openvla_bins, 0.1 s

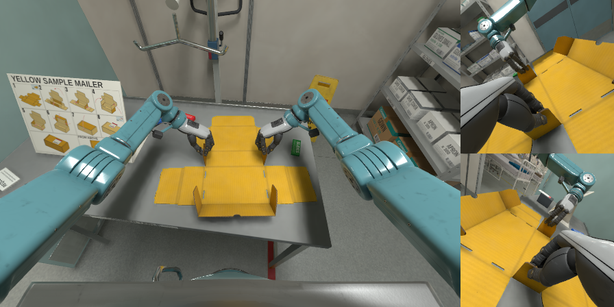R 133 -10 675, -8 74 67, -100 -9 -2, 0, tips 14 40 124, 21 51 126, 4 53 125. L -99 -6 673, 9 74 67, -99 11 1, 0, tips 15 -41 124, 21 -52 126, 3 -54 125. Base. Head 0 52. Camera 1453, 0 -62 -79

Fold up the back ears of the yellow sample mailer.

128 130 127 141 128 128 0 128 128 128 128 128 128 128 128 128 128 130 127 140 127 127 1 128 128 128 128 128 127 128 128 128 128 128 128 128 128
